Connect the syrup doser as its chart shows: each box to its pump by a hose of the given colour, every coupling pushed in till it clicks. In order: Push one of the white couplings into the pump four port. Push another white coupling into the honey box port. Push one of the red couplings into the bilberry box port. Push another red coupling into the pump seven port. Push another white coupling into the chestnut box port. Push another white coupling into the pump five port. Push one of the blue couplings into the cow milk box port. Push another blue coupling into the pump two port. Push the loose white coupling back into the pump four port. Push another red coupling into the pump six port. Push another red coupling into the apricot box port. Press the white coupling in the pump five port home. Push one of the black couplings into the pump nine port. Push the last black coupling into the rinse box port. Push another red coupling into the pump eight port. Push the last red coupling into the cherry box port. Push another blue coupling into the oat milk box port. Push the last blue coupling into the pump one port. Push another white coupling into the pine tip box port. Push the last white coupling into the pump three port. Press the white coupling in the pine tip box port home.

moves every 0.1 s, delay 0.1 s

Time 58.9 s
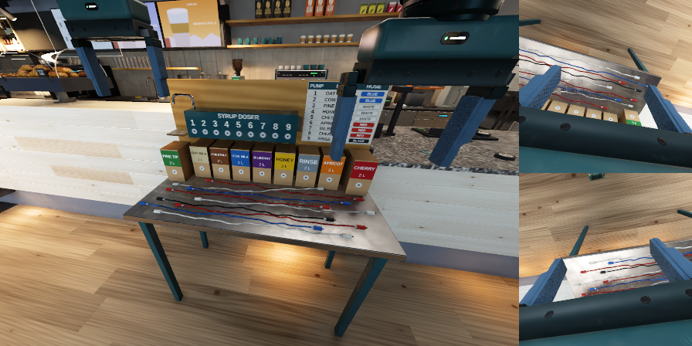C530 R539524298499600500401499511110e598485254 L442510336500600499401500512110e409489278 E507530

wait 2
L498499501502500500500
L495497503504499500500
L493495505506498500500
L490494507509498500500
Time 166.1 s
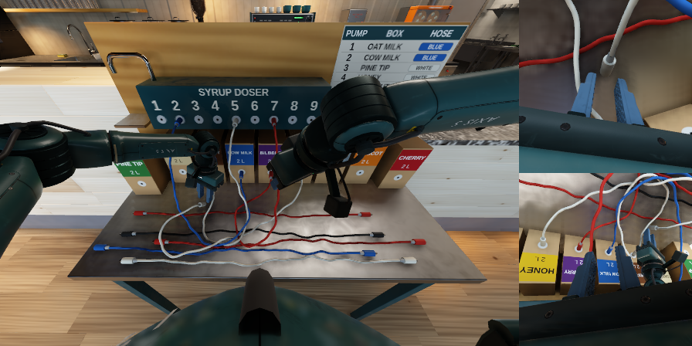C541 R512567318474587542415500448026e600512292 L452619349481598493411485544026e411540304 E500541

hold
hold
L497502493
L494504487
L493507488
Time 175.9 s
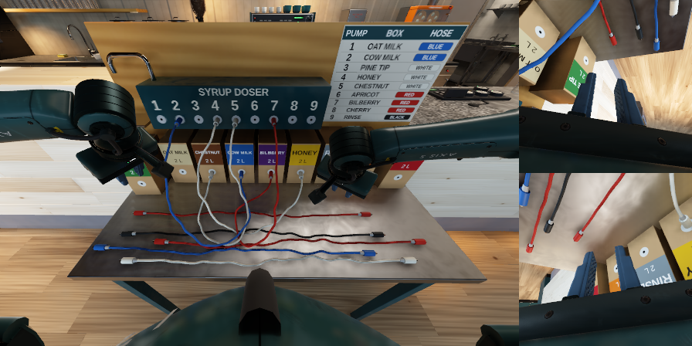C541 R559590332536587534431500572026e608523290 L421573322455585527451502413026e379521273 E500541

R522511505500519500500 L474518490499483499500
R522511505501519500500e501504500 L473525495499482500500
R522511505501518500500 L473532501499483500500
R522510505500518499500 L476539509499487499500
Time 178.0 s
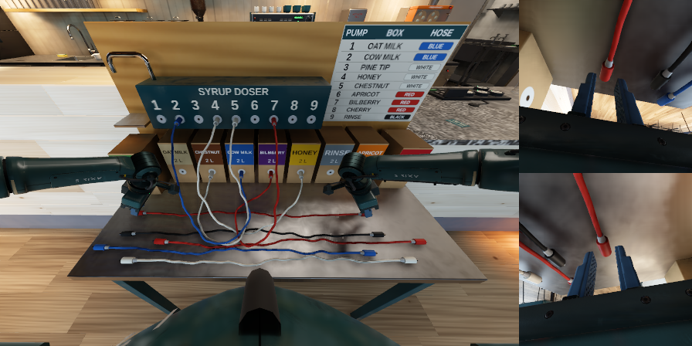C541 R588621338550587500501500600026e609540292 L399621337450587501498500400026e384540284 E500541

R500511500 L501513500
R500507500 L500508500
hold
hold
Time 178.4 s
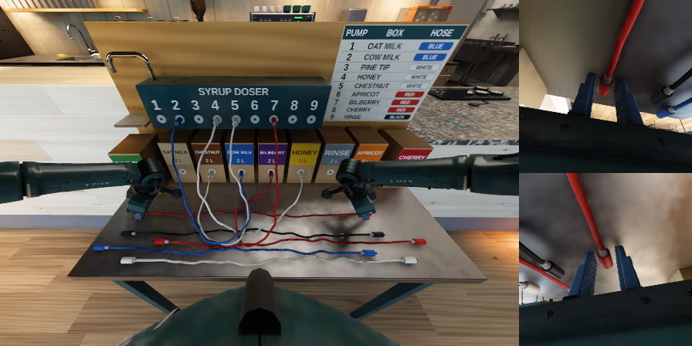C541 R588624338550587500500500600026e609541292 L399625337450587501499500400025e385542285 E500541

R500502500500500500474 L500501500500500500475
Re499498502
hold
R500502500
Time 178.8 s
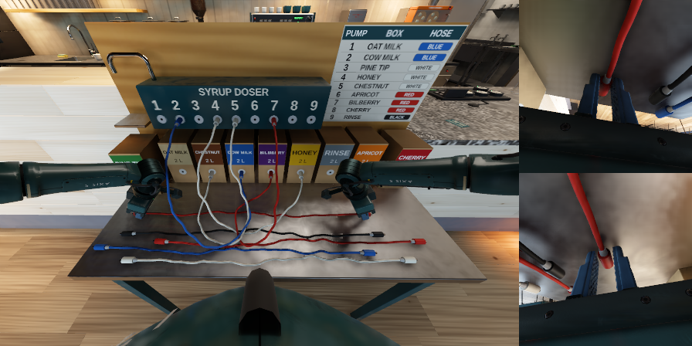C541 R588624338550587500500499600015e608541293 L399625337450587500499500400015e385542286 E500541

hold
hold
hold
R492492498 L492491499
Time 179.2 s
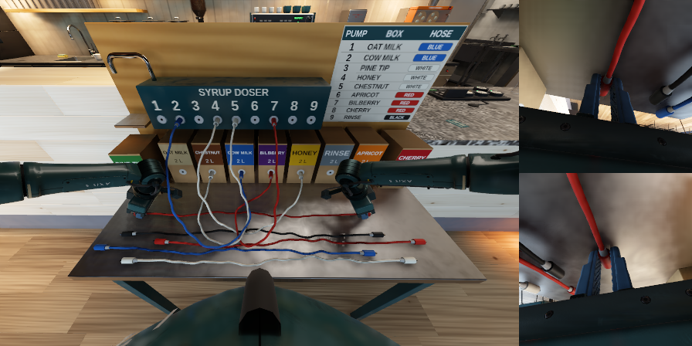C541 R588624338550587500500499600014e608541293 L399625337450587500499500400014e385542285 E500541

R484482495 L484481496
R477469490500499500500 L479469490
R475463484 L478462483499501500500
R481460475500497500500 L483461474499503500500
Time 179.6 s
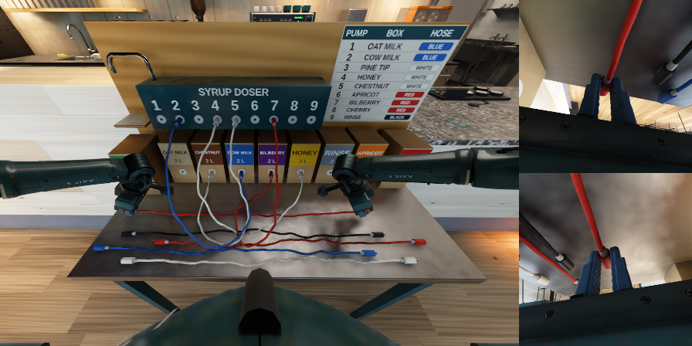C541 R581615334550587501499499600014e608536293 L392615334450587501498500400014e378537275 E500541

R490462466499496500500 L490464467500504500500
R496464461499495500500 L495464462500505501500
R499466458499495500500e516484479 L498465460499505501500
R501467458499495499500e516484478 L499467459499505501500
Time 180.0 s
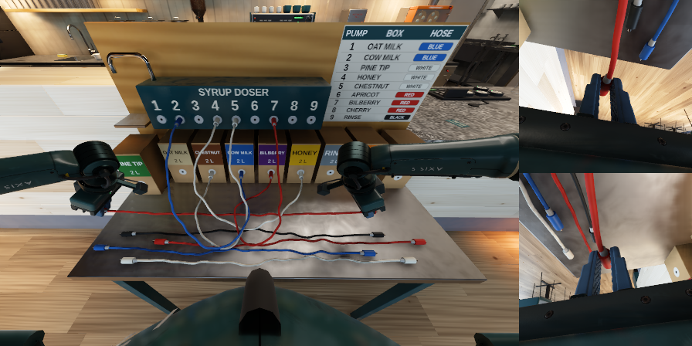C541 R576599319549587505492499600014e615528285 L389599319451587505491501400014e369536256 E500541

R501466459499494499500e516486477 L499467458499505501500
R500462463499494500500e512481477 L499466459499505500500
R501461470499495500500e508476478 L499468463499504500500
R501471482499497499500e504481485 L499478475499503501500
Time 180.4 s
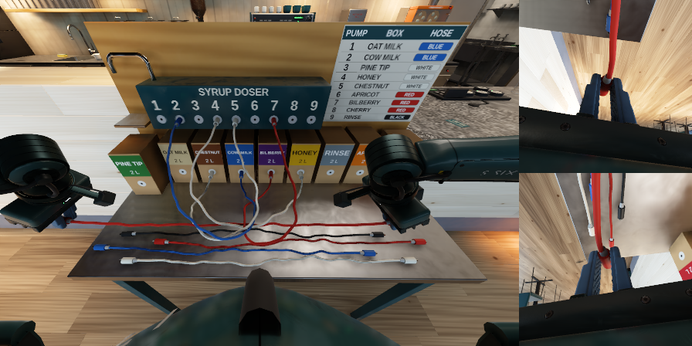C541 R576583302548587509482500598014e620520275 L389584301452587509482501402014e365540238 E500541

R501485493499499499500e500489493 L499488489
R500491498e499493497 L500492496
R500492498500499500500e500493496 L500492497500501500500
R500492498e501493495 L500492496
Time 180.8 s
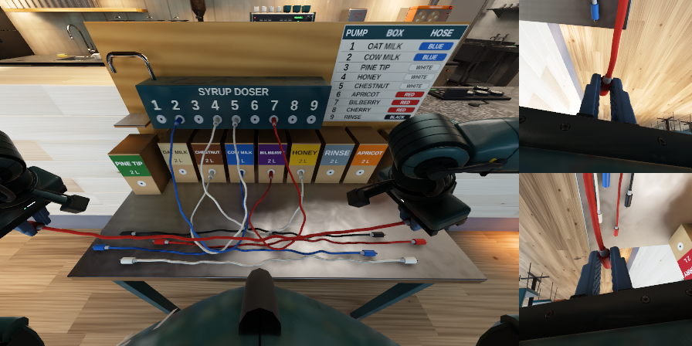C541 R576576298549587509480500598014e620516272 L389579296451587510480500402014e365542235 E500541

R500492498500499500500e500493495 L500493496
R500491498e499493496 L500493496500501500500
R500491498500499500500e500494495 L500493496e500496495
R500491498500499500500e500494495 L500492496e500492495
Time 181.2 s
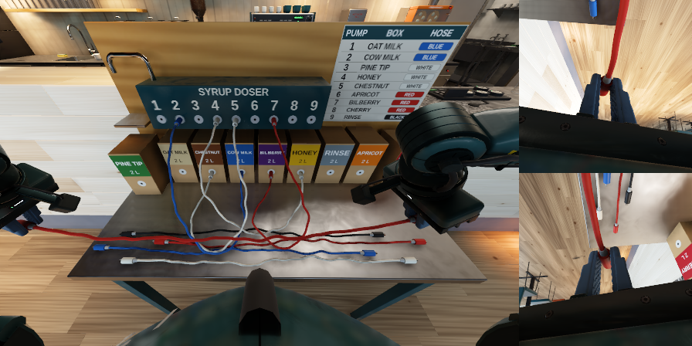C541 R576572297549587510479500598014e620513270 L389575294451587511478500402014e365542234 E500541

R500492498e500494496 L500492496499501500500e500492495
R500492498500499500500e499493495 L500491496e500492495
R500491497e500493494 L500491496500501500500e500493495
R500487495500499500500e500494493 L500487495500502500500e501491493
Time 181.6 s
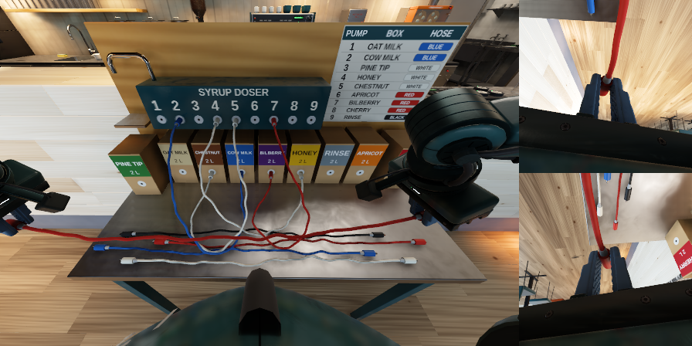C541 R576568296548587511477500597014e620510268 L389572292452587511477500403014e365538232 E500541

R500481493500498500500e501491490 L500481492500502500500e502487490
R500478491500497500500e500486486 L501479491500502500500e503485489
R500477491500497500500e500487485 L500477491501502500500e503484488
R500478490499498500500e500492488 L500478490500503500500e503485486
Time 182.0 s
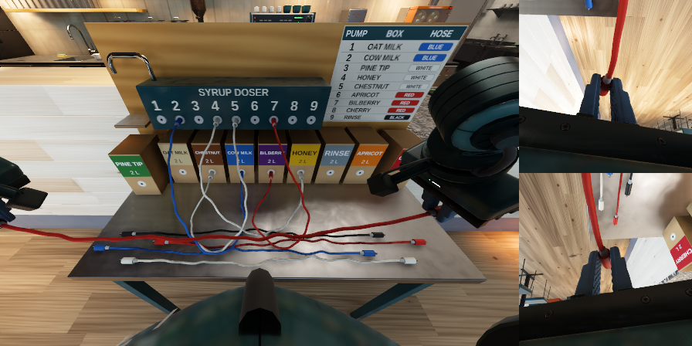C541 R576560293548587513474500596014e621505262 L389564289452587513474500403014e366532227 E500541

R500479490499498500500e501495490 L500480490500503500500e504485485
R500486492 L500487493e503490490
L500495497e501496495
L500499500
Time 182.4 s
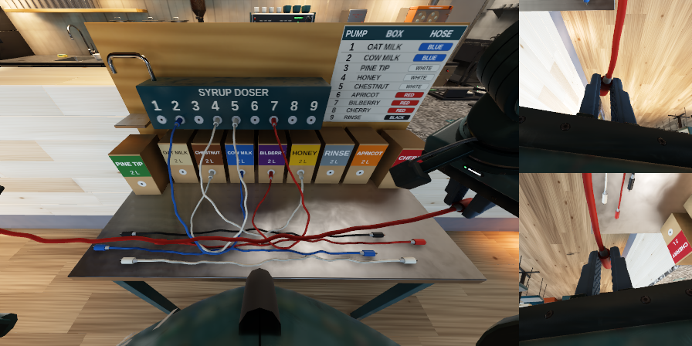C541 R576553289547587514471500596014e621504259 L389557285453587514471500404014e367528223 E500541

R500500501
hold
hold
hold
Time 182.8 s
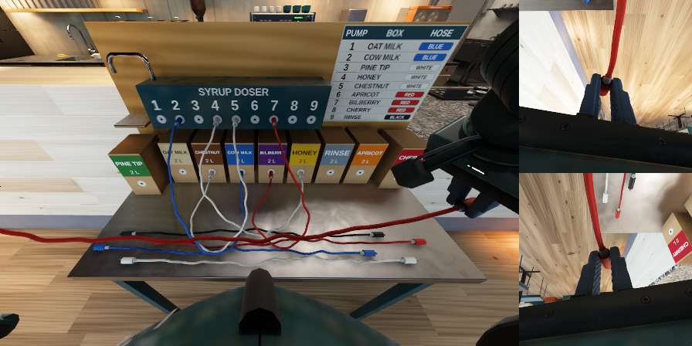C541 R576552289547587514471501596014e621504259 L389557285453587514471500404014e367528223 E500541

hold
hold
hold
hold
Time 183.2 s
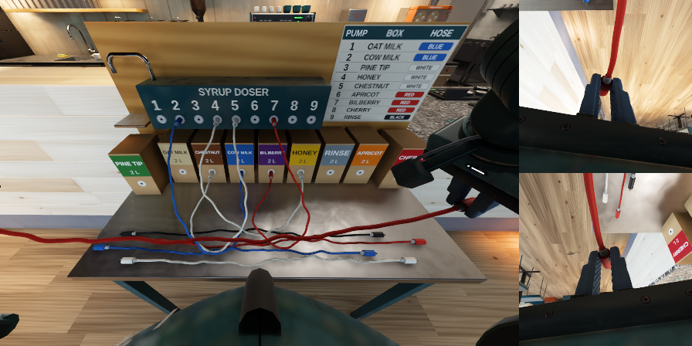C541 R576552289547587514471501596014e621504259 L389557285453587514471500404014e367528223 E500541

hold
hold
hold
hold
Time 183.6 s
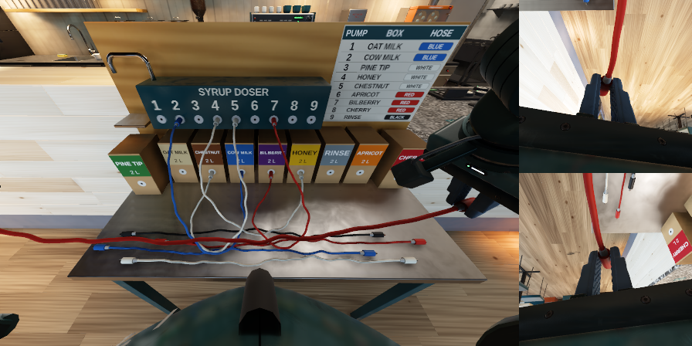C541 R576552289547587514471501596014e621504259 L389557285453587514471500404014e367528223 E500541

hold
hold
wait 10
R499500505500497500500 L500501506500504500500e501497500
R498500511500493500500 L501503513500509500500e501494499
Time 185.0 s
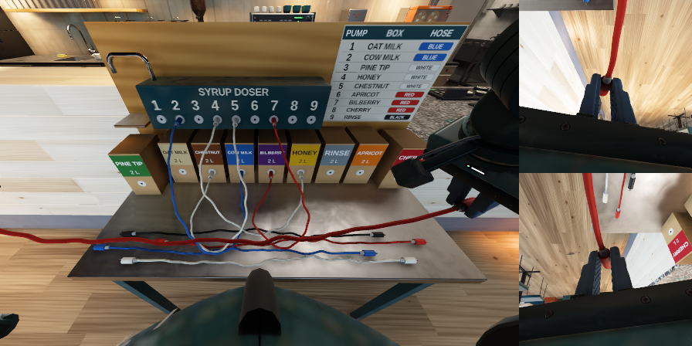C541 R576552290547587514471501596014e621504259 L389557286453587515471500404014e367527223 E500541

R498501516500490500500 L502507519500513500500e501494500
R498502519500488500500 L503509523500516500500e502493503
R497503521500486500500 L504511524500518501500
R496503521501485500500 L505512523500518500500
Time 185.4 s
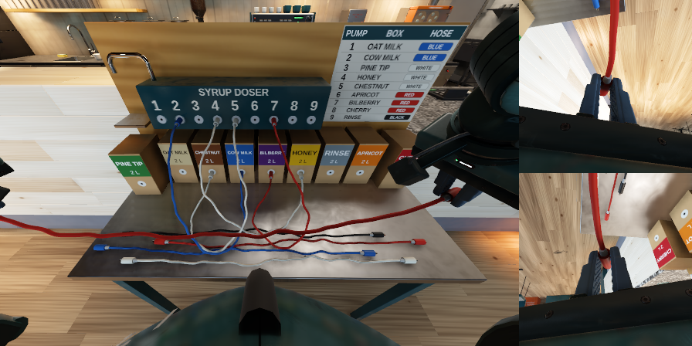C541 R575553297545587521456501590014e621505261 L390560294457587523452499413014e368526224 E500541

R496503521501485500500 L505513522501518500500
R497503521500486500500 L504513522501518500500
R497503522500486500500 L507512522500519500500
R497503522500485500500 L513510523500519500500
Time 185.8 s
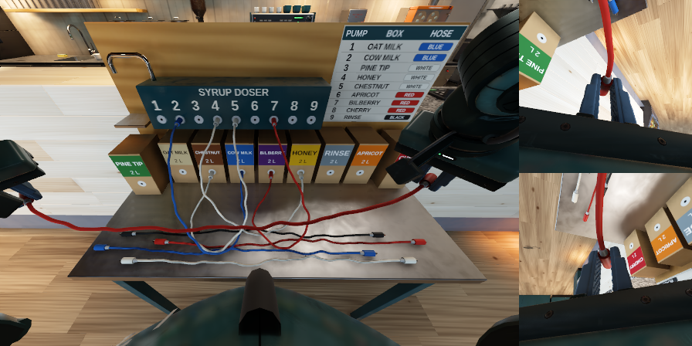C541 R573555307539587531437501578014e622508263 L392566304465587535429500429014e367527225 E500541

R499503522500485500500 L522507525500518500500
R502504522500485500500e506508496 L530504526500517500500
R505505523500485500500 L539500526500515500500e502555560
R506506522501486500500 L546495524500512500500e513549570
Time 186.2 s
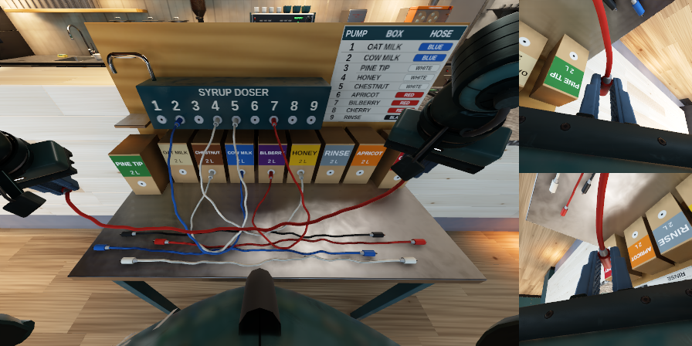C541 R573556316531587539421501561014e624512262 L403569315476587543413500451014e366544244 E500541

R509507522501486501500 L550490522500510500500e522529571
R512508522500485501500 L550489519500508500500e523510561
R514508521500485500500 L549488518500507500500e525494554
R516508521500485500500 L549488518500507499500e526484547
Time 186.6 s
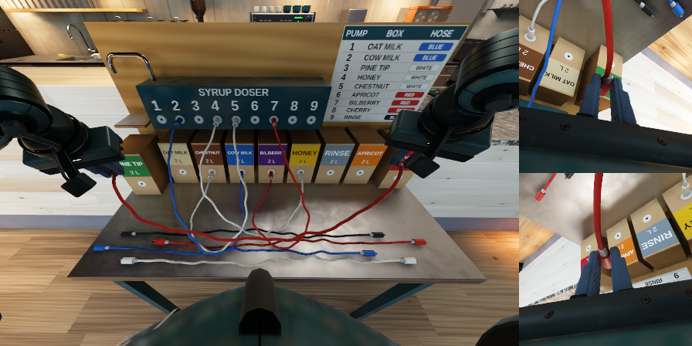C541 R577559326521587545409500542014e628519259 L425564324482587546407499464014e376550272 E500541

R518509522500485500500 L550488518500507499500e526477541
R520512522500486500500 L550488517500507499500e526472536
R521517523500486500500 L549488517501507499500e528468530
R520522524500486500500 L549488517501507499500e529466526
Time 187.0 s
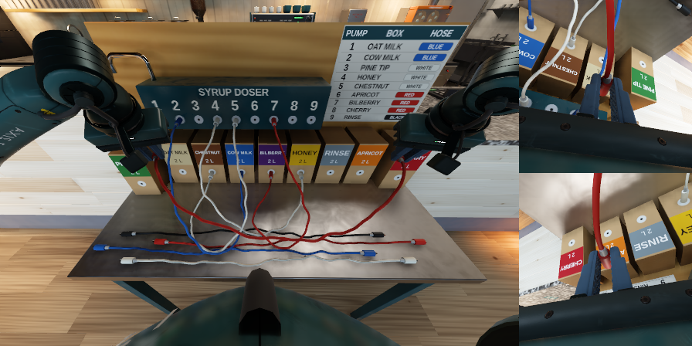C541 R585564336510587548402500521014e631525255 L446559332487587548403499474014e388538289 E500541

R517527523500487500500 L550488518500508499500e531465523
R514531522500489500500 L550488518500508499500e533464519
R510534520500492500500 L549488517500507499500e535470517
R507537517500495500500 L549488517500507499500e539480518
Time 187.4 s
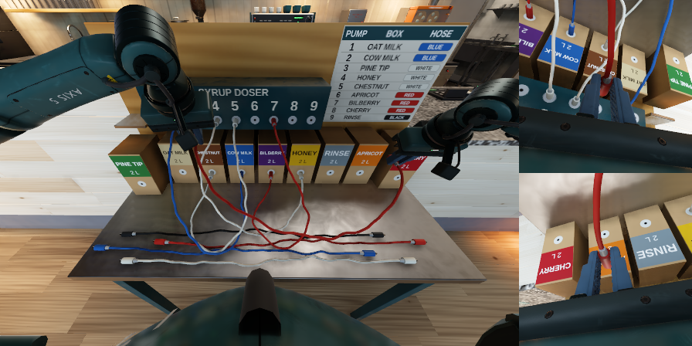C541 R593576347501587549400500503014e631529257 L468554340492587549401499484014e404524298 E500541

R503539515501497500500 L549489518500508499500
R500540513e496511515 L548491519501507500500
R499541512 L545498522501506500500
R499540512 L541508527500506499500
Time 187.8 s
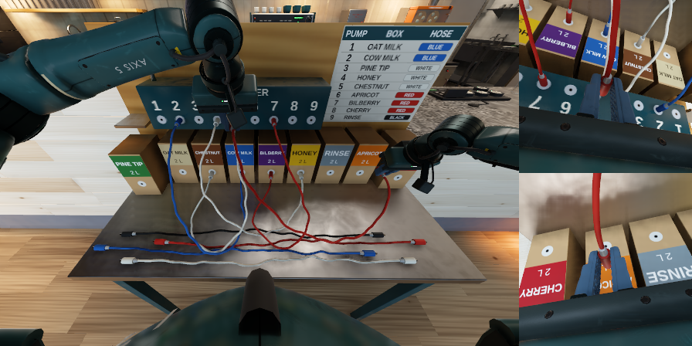C541 R594594354500587550400500500014e629533263 L489549348496587550400499494014e422520305 E500541

R499537511 L529521530500505499500
R499533509 L516530529
R499525506 L506528523
R500516504 L501521516500501499500
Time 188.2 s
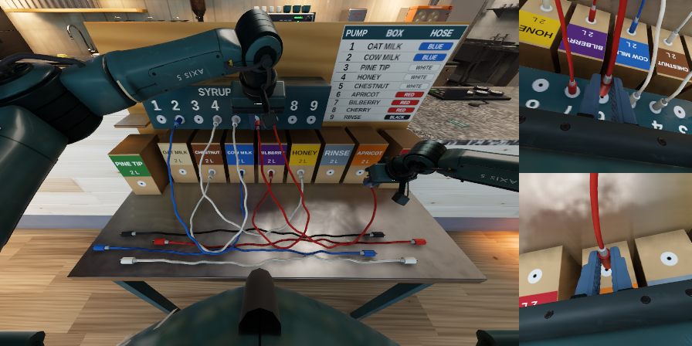C541 R594609358500587550400500500014e626536269 L500558360499587549400499499014e431525308 E500541

R500508502 L500511508
hold
hold
hold
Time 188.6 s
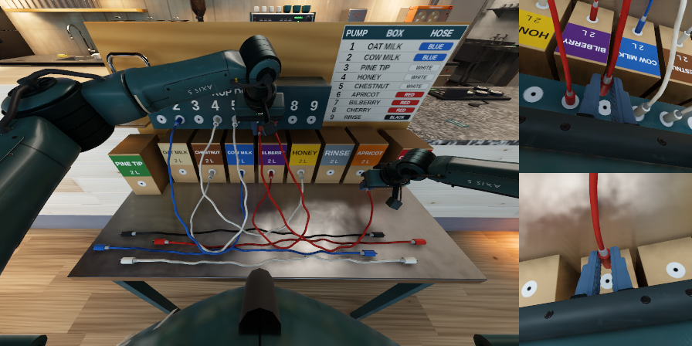C541 R594612359500587550400500500014e626536270 L500562363500587550400500500014e431527309 E500541

L499500500
hold
hold
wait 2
R503498510501499500500 L496498508501500500500
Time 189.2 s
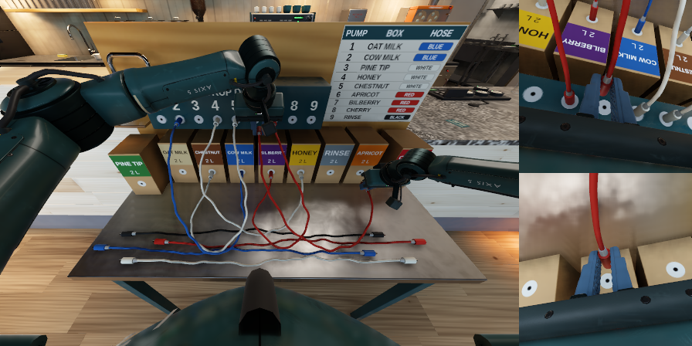C541 R594612359500587550400500500014e626536270 L500562363500587549400500500014e431527309 E500541

R507496519 L492497517502500500500
R507497521501499500500 L492497520502500500500
R505498519502500500500 L495498517502500500500
R503499515e493497511 L498498513
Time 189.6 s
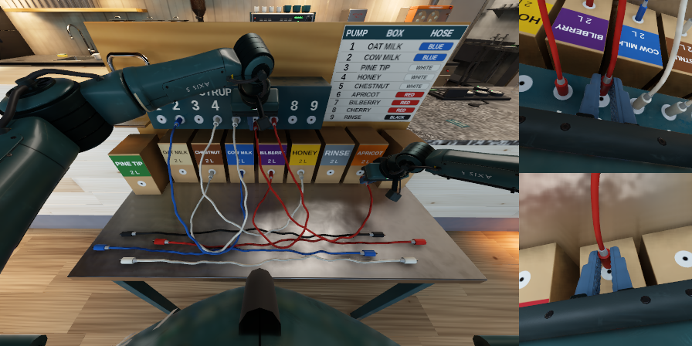C541 R597611368499585552400499499014e623536275 L497561371500586552400500500014e431527309 E500541

R501499512 L499499511
R500499511 L499500510
R500499511 L500501509
R500499513 L500501511
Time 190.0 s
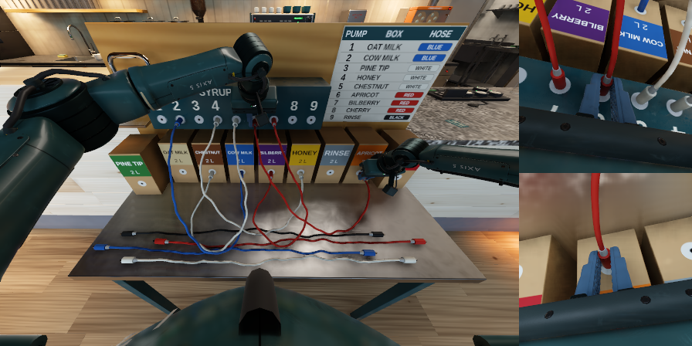C541 R597611372499586551400500499014e621536279 L497561375500586552400500500014e433527310 E500541

R500499515 L500501513
L500501512
R500498510
hold
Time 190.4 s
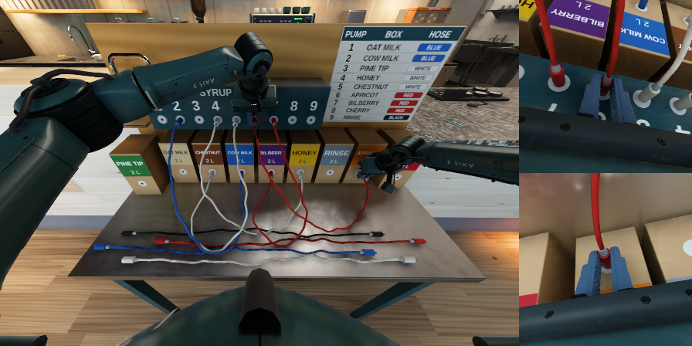C541 R597611373499587550400500500014e620536281 L497561377500586551400500500014e434527310 E500541

hold
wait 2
R500499504 L500501503
R500500498 L500500498
R500500497 L500500497
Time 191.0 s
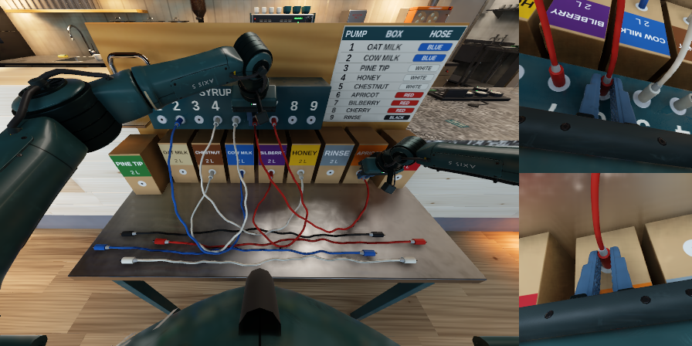C541 R597611372499586552400500500014e621536278 L497561375500585552400500500014e433527309 E500541

hold
L500500498
hold
hold
R500499499500500500500
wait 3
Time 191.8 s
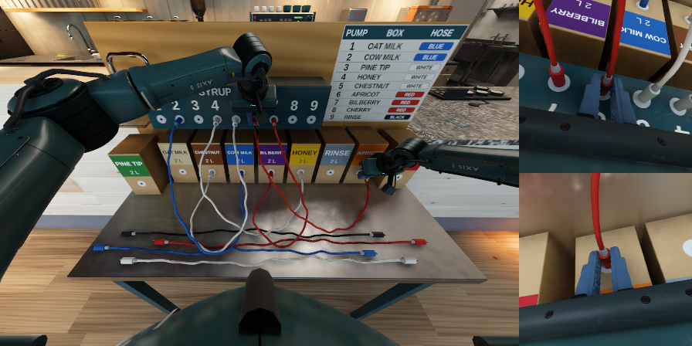C541 R597611372499585553400500499014e621536278 L497561375500585553400500500014e432527309 E500541

R500499499
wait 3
R500499499500500500512 L500500497499500500512
L501500498
R500500498
hold
hold
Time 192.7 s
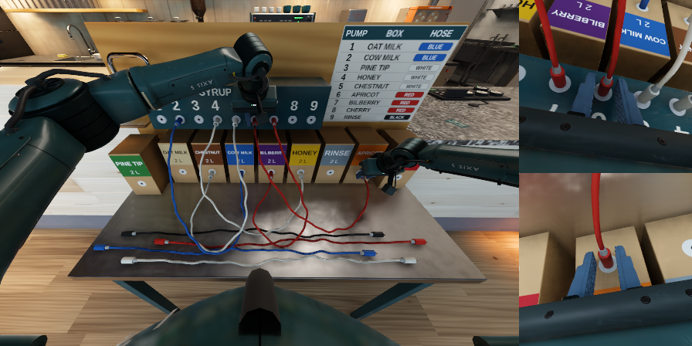C541 R597611372499585553400500500026e621536278 L497561375500585552400500500026e433527309 E500541

hold
R500500501 L500500501
L500500501
hold
hold
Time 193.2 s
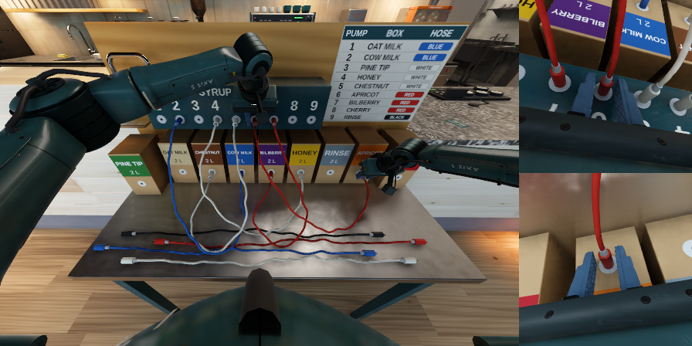C541 R597611372499585553400499499026e621536278 L497561376500585552400500500026e433527309 E500541

L500491496
L499483493500500500508
L493479491
L485481492499500500500
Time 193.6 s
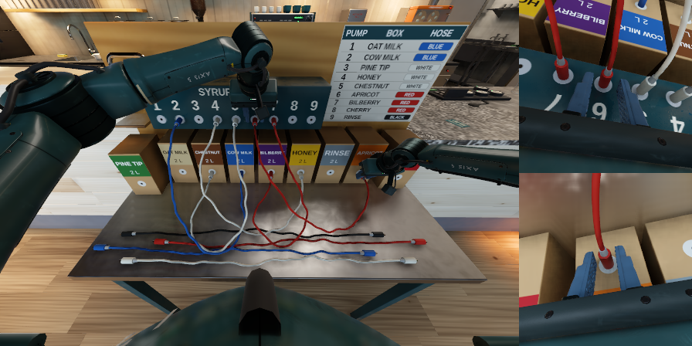C541 R597611372499585553400499499026e621536278 L496555373500585552400500500034e431524308 E500541

L475488494
L469496496498500500500
L472500498498499501500
L481500499
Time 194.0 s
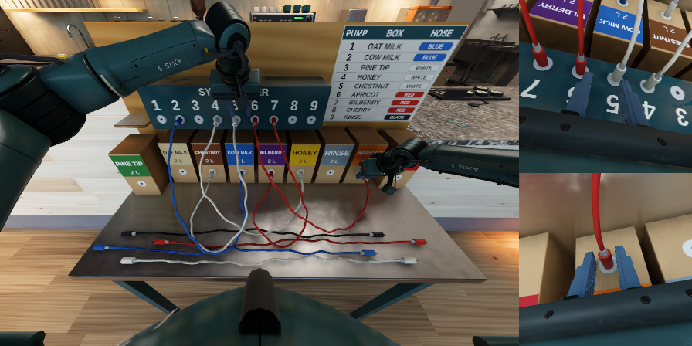C541 R597611372499585553400500499026e621536278 L484552371500586550400500500034e422523306 E500541

L491500499499500500500
hold
hold
hold
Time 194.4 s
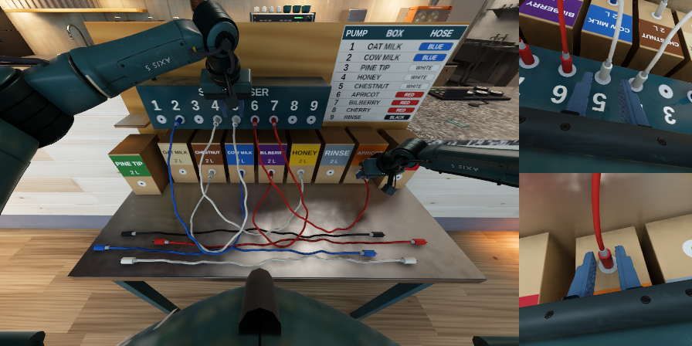C541 R597611372499585553400500499026e621536278 L482552371500587550400500500034e420523305 E500541

L500508506503500500500
L500514512505500500500
L500517511505500500500
L501515508504500500500
